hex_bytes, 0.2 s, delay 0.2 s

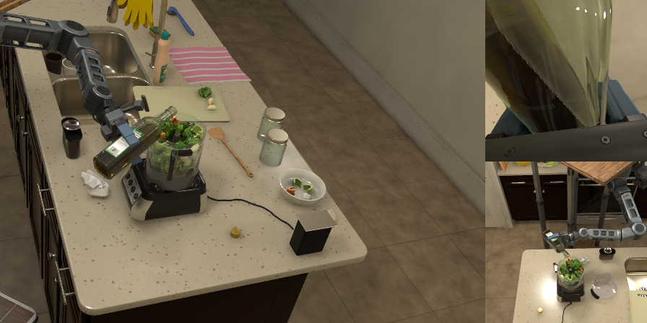R -83 1035 1294, 59 8 -80, -16 -96 -21, 66. Camera 1355, 13 61 78, 98 -21 0

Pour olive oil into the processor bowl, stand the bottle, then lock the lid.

8087CF7FB84A80590A66F
